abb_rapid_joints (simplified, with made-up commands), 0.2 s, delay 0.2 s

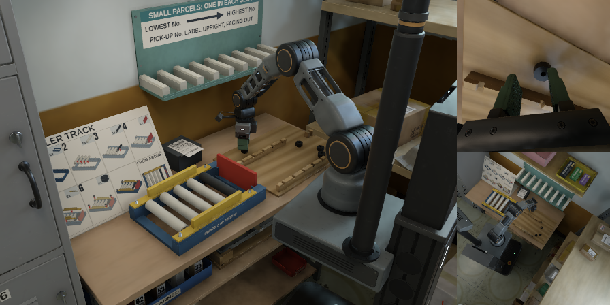R joints 19 49 88 0 43 -48, 550 -166 59, 0 0 -100, 49 -87 0, 40. Torso joints 484. Base. Camera -284 970 852, 54 -67 -51, -78 -63 1
MoveAbsJ [18.7,48.9,87.8,0.0,43.1,-47.9], v10, fine, tool0;
g_MoveTo 39.6;
Set_torso [483.8];
Set_base [0.0,0.0,0.0];

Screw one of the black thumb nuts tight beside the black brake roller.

MoveAbsJ [19.8,51.8,85.2,0.0,42.8,-35.1], v60, fine, tool0;
Set_base [0.1,0.0,0.0];
